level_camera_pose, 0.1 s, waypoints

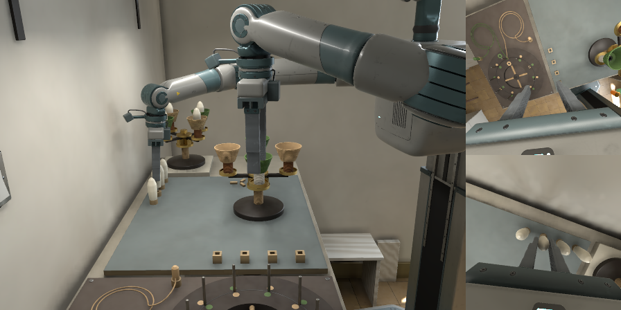R -264 474 1246, -8 100 -1, -17 0 99, 27. L 39 270 774, 0 100 0, 21 0 98, 70. Base. Camera 564, -1 31 95, 100 3 0
R434619561492600499483500599027 L510567443500600500521500598070 B500500500

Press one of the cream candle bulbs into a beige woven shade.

R444605556492600498483500599000 L510567443500600500520500598070
